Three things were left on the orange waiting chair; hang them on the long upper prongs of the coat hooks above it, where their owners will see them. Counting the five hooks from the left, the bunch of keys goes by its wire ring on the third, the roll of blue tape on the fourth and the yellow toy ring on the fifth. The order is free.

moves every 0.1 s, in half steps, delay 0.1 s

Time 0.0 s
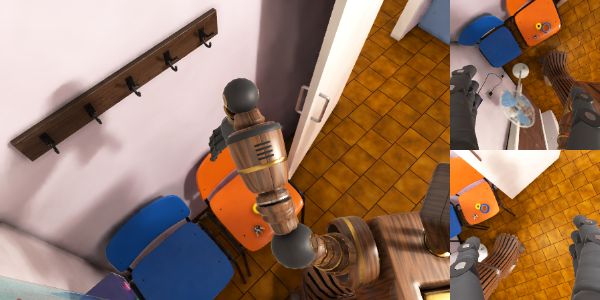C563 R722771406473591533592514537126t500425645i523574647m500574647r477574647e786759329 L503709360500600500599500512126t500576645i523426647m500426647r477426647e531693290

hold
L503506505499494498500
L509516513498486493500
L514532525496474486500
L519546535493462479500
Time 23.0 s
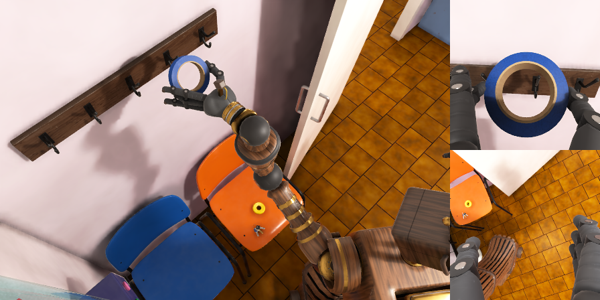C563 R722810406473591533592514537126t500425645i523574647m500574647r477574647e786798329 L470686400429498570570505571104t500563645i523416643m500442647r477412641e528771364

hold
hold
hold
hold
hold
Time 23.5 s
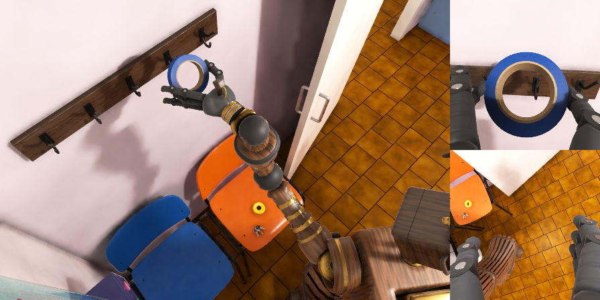C563 R722810407473591533592514537126t500425645i523574647m500574647r477574647e786798329 L470686400429498570570505571104t500563645i523416643m500442647r477412641e527771364

L501500498
hold
L501498498
hold
L502498501
L501502513
L498508529499500502500
L497512547499498502500
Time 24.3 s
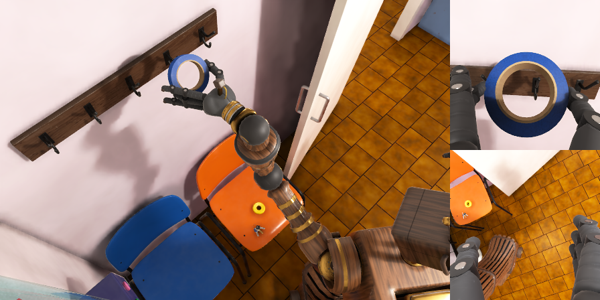C563 R722810406473591533592514537126t500425645i523574647m500574647r477574647e786798329 L470686401429498570570504571104t500563645i523416643m500442647r477412641e528771364

L494516559501496502500
L488518557
L478518546
L473520536
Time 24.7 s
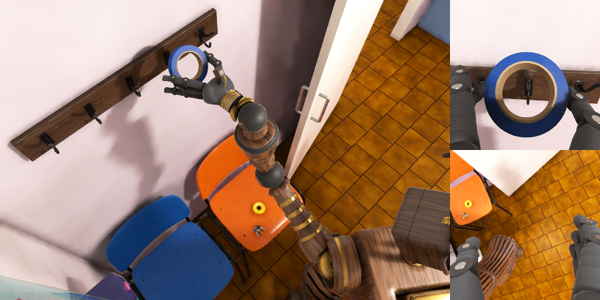C563 R722810407473591533592514537126t500425645i523574647m500574647r477574647e786798329 L469689413428497569569505572104t500563645i523416643m500442647r477412641e529775367

L469522529
L472524525501500502500
L478528525503500503500
L484530520505500504500
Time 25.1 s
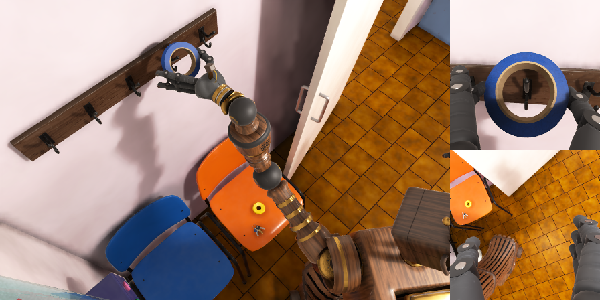C563 R722810406473591533592514537126t500425645i523574647m500574647r477574647e786798329 L462695421428496569569506572104t500563645i523416643m500442647r477412641e526780368

L485532516505500506500
L486528513508500509500
L485526510513500512500
L486526513516500515500
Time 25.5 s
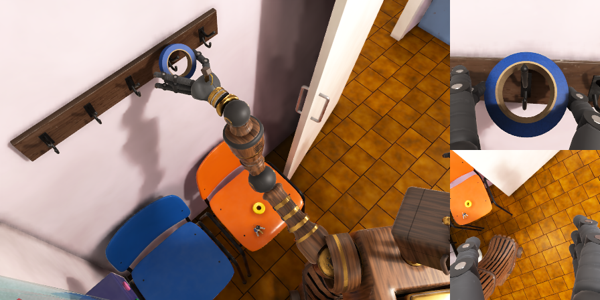C563 R722810407473591533592514537126t500425645i523574647m500574647r477574647e786798329 L458702425428488568568505573104t500563645i523416643m500442647r477412641e521792367

L488524511520500518500
L490520512523500521500
L491518510523500521500
L491518508522500519500
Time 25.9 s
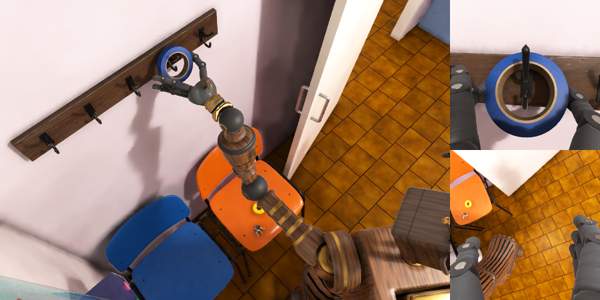C563 R722810407473591533592514537126t500425645i523574647m500574647r477574647e786798329 L456707428431467565568503574104t500563645i523416643m500442647r477412641e516806363

L491516508520500518500
L494512507516500515500
L495508503511500512500
L498502501
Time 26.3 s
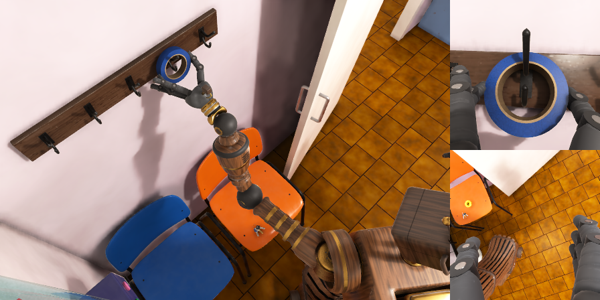C563 R722810407473591533592514537126t500425645i523574647m500574647r477574647e786798329 L454710429436452560567502574104t500563645i523416643m500442647r477412641e513813361

hold
L502498499
hold
Lt500480502m500528500r500499499
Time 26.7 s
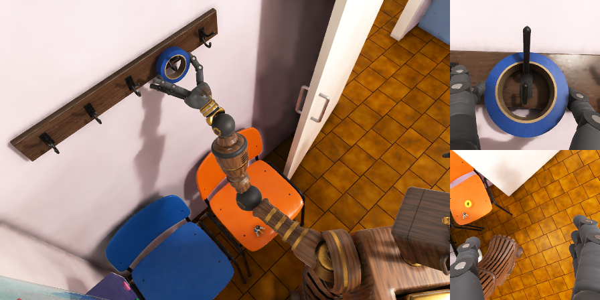C563 R722810407473591533592514537126t500425645i523574647m500574647r477574647e786798329 L454710429437449559567502574104t500563645i523416643m500442647r477412641e513815360

Lt500492501i500498499m500512501
Lt500501500i500499500m500499500r500499500
Lt500502500m500498500
Lt500503500m500498500
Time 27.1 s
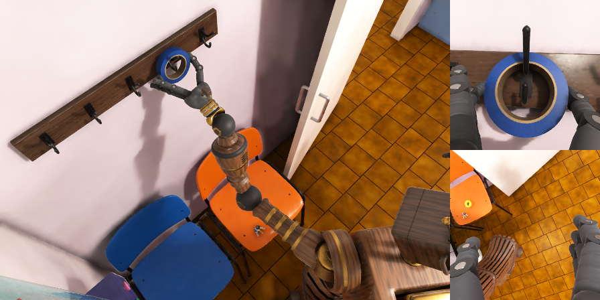C563 R722810407473591533592514537126t500425645i523574647m500574647r477574647e786798329 L454710429437449559567502574107t500565645i523415643m500440646r477414642e513815360

Lt500504500i500501500m500497500
Lt500506500i500493495m500493500r500493495
Lt500504500i500488492r500489492
Lt500501500i500487491r500489492
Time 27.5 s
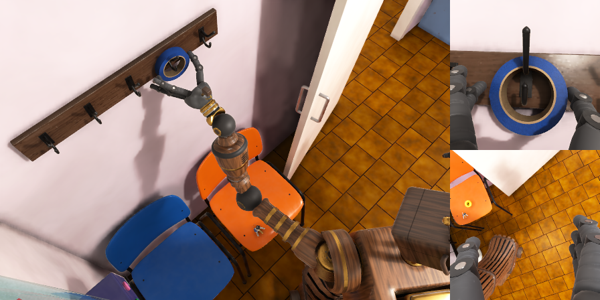C563 R722810407473591533592514537126t500425645i523574647m500574647r477574647e786798329 L454710429437449559567502574116t500569645i523415642m500436647r477411640e513815360

Li500490492r500491493
hold
Li500494494r500497497
Li500493493r500498498
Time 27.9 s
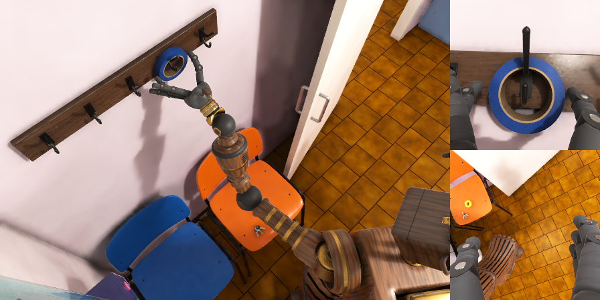C563 R722810407473591533592514537126t500425645i523574647m500574647r477574647e786798329 L454710429437449559567502574121t500570645i523404635m500432646r477399631e513815360

hold
Li500493494r500497497
L501500498t500497500i500496496m500503500
L510500488t500489500m500511500r500497498
L522500475t500488500m500512500
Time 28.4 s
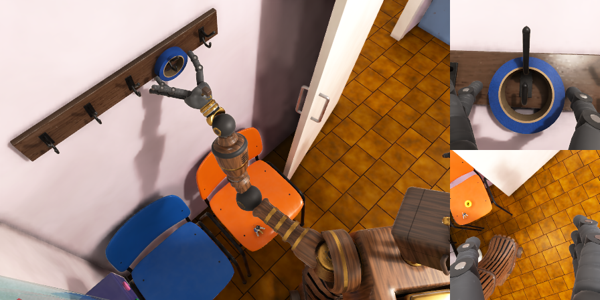C563 R722810407473591533592514537126t500425645i523574647m500574647r477574647e786798329 L455710429437449559567502574117t500568645i523398630m500434647r477400632e512815359

L537500459t500490500m500512500
L550502448t500494500m500505500
L561522453494500498500t500495500m500504500
L566546465488502497500t500502501i500500501m500507501r500501501
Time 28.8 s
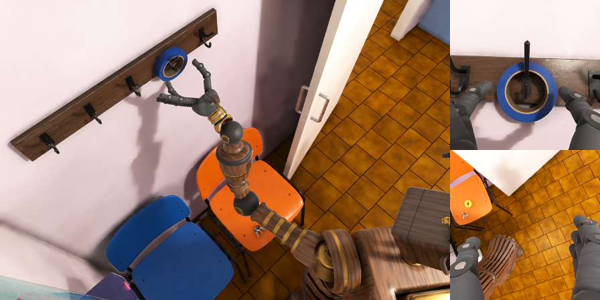C563 R722810407473591533592514537126t500425645i523574647m500574647r477574647e786798329 L462711421437449559567502574094t500557645i523398629m500446647r477398629e510819355

L564564481485502496500t500503500i500499500m500502500r500499500
L560578492483504495500t500497500
L561584499481504494500t500492500i500502502m500509500r500502501
L558586500479504494500t500498500i500501500m500499500r500501500
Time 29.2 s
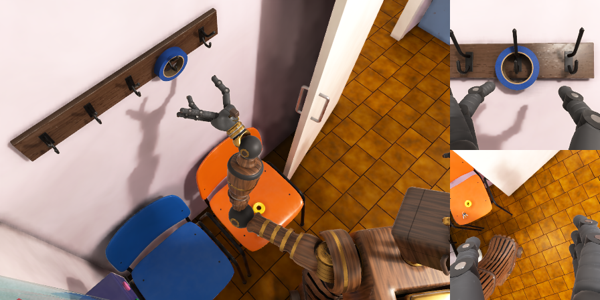C563 R722810407473591532592514537126t500425645i523574647m500574647r477574647e786798329 L478727416437459566569509572090t500556646i523397629m500449647r477397629e504830343

L556586501478504496500t500499500r500498498
L553588503478506496500t500500499i500498498r500498498
L551590504478506496500i500498498
L546592505478506496500r500497498
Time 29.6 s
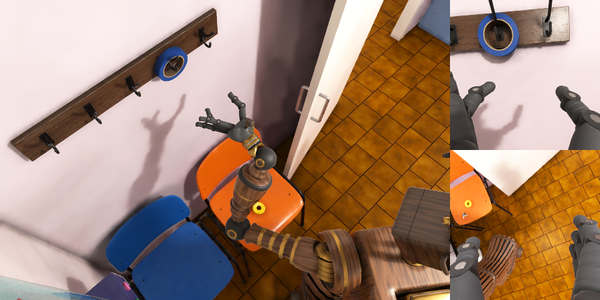C563 R722810407473591533592514537126t500425645i523574647m500574647r477574647e786798329 L491747417438472573572518568087t500554645i523401632m500449647r477401633e501835333

L541592508478508496500r500497498
L539594509476508495500r500496496
L537596509476508495500i500497498
L532596511477510493500r500497497
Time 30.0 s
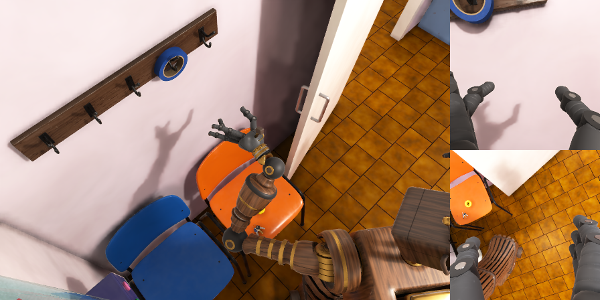C563 R722810406473591533592514537126t500425645i523574647m500574647r477574647e786798329 L499766418441485579575525561087t500553645i523402633m500449647r477400631e499838326

L528598512477510493500i500496496
L526598512477510493500
L523598513477510493500i500498498
L523598513476510495500r500496496
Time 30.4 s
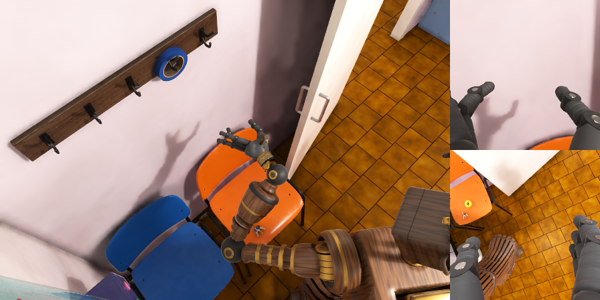C563 R722810406473591533592514537126t500425645i523574647m500574647r477574647e786798329 L507791421447503585581532549087t500553645i523398629m500449647r477400631e498841315

L521600512476512495500
L520600510479512494500
L519602507479512494500
L519600506479512494500
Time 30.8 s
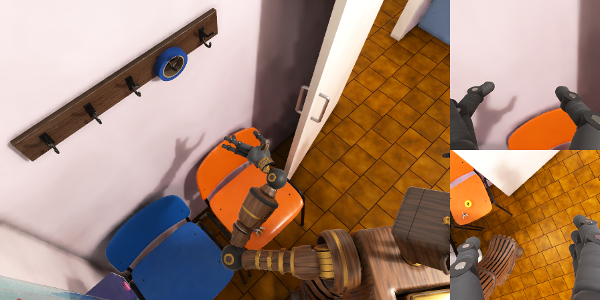C563 R722810407473591533592514537126t500425645i523574647m500574647r477574647e786798329 L512814424455520587586536536087t500553645i523397629m500449647r477400631e498844308

L520600504479512494500
L520602502479512494500
L521602500481514494500
L520602495481514494500
